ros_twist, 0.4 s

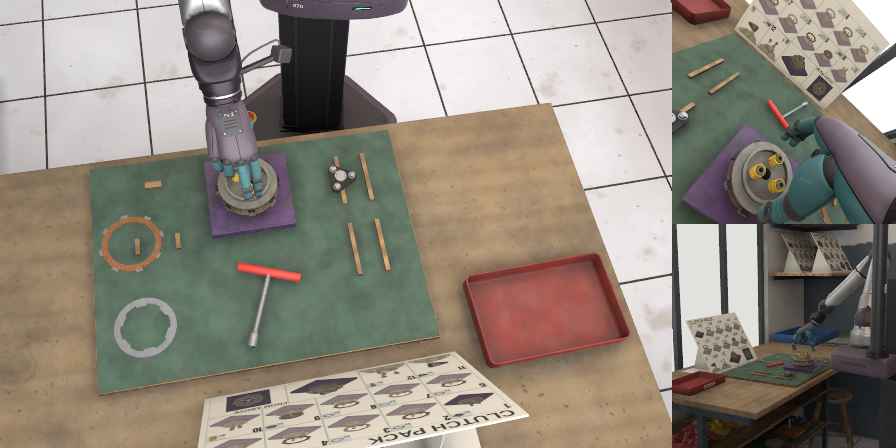R 477 -113 939, -2 0 -100, 97 26 -2, 86, tips 15 -3 124, 24 98 126, 6 97 125, -10 40 66, -21 39 60. Base. Camera 1056 -9 1949, -42 4 -90, 0 100 4

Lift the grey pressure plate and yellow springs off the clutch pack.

twist: {linear: {x: 0.000, y: -0.001, z: -0.014}, angular: {x: 0.00, y: -0.01, z: 0.88}}
gripper: {position: 0.087}
thumb: {thumb_x: 0.000, thumb_y: 0.000, thumb_z: 0.000}
index: {index_x: 0.000, index_y: 0.000, index_z: 0.000}
middle: {middle_x: 0.000, middle_y: 0.000, middle_z: 0.000}
ring: {ring_x: 0.000, ring_y: 0.000, ring_z: 0.000}
little: {little_x: 0.000, little_y: 0.000, little_z: 0.000}
cmd_vel: {linear: {x: 0.000, y: 0.000}, angular: {z: 0.000}}
